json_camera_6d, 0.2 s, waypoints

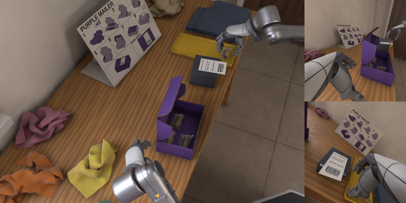R 331 -220 1397, -3 63 78, -89 -37 26, 53, tips 13 16 134, 25 85 136, 6 85 135, -11 86 132. L 2 195 1097, 49 26 83, 43 76 -49, 89, tips 10 2 134, 25 -103 135, 6 -104 135, -12 -104 131. Base. Camera 1832, -1 -64 -77
{"right": {"position": [0.331, -0.220, 1.397], "rotation": [-0.448, 0.686, -0.573, -0.894, -0.366, 0.259], "gripper": 0.053, "thumb": [0.013, 0.016, 0.134], "index": [0.025, 0.085, 0.136], "middle": [0.006, 0.085, 0.135], "ring": [-0.011, 0.086, 0.132]}, "left": {"position": [0.002, 0.195, 1.097], "rotation": [0.762, -0.594, -0.258, 0.426, 0.760, -0.490], "gripper": 0.089, "thumb": [0.010, 0.002, 0.134], "index": [0.025, -0.103, 0.135], "middle": [0.006, -0.104, 0.135], "ring": [-0.012, -0.104, 0.131]}, "base": [0.000, 0.000, 0.000]}

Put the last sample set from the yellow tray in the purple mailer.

{"right": {"position": [0.355, -0.257, 1.431], "rotation": [-0.479, 0.674, -0.563, -0.878, -0.377, 0.295], "gripper": 0.053, "thumb": [0.013, 0.016, 0.134], "index": [0.025, 0.086, 0.136], "middle": [0.006, 0.085, 0.135], "ring": [-0.011, 0.086, 0.132]}, "left": {"position": [0.002, 0.195, 1.098], "rotation": [0.762, -0.594, -0.258, 0.426, 0.760, -0.491], "gripper": 0.089, "thumb": [0.010, 0.001, 0.134], "index": [0.025, -0.103, 0.135], "middle": [0.006, -0.103, 0.135], "ring": [-0.012, -0.104, 0.131]}, "base": [0.000, 0.000, 0.000]}
